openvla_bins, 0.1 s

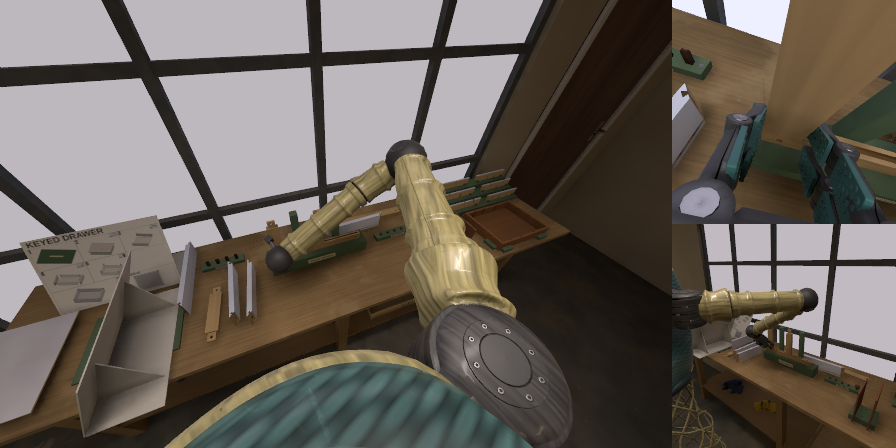R -235 124 931, -25 6 97, 93 -25 25, 44. Base. Head -39 43. Camera 1670, 0 -73 -69

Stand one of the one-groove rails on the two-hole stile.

128 128 128 128 128 128 78 128 128 128 128 128
